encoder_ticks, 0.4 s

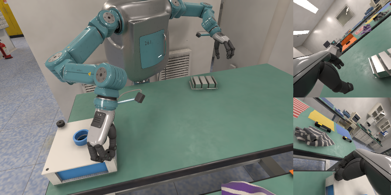R joints 47 67 -32 91 35 -91 80, 510 -567 107, 2 0 -100, 35 -94 1, 0, tips 27 46 121, 23 55 125, 7 59 126. L joints 53 79 -61 139 26 -46 59, 461 239 131, 32 -11 -94, -88 33 -34, 61, tips 15 -9 125, 21 -85 125, 4 -85 125. Torso joints 263. Base. Camera 819 -666 503, -62 53 -57, 69 72 -8
2585,2813,1680,3088,2451,1014,2963,0,27,46,121,23,55,125,7,59,126,2654,2948,1354,3632,2342,1527,2724,61,15,-9,125,21,-85,125,4,-85,125,263,0,0,2048

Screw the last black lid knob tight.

2591,2807,1677,3079,2448,1012,2954,1,16,38,124,23,53,124,7,54,124,2654,2948,1354,3633,2342,1526,2725,61,15,-9,125,21,-85,125,4,-85,125,263,0,0,2048
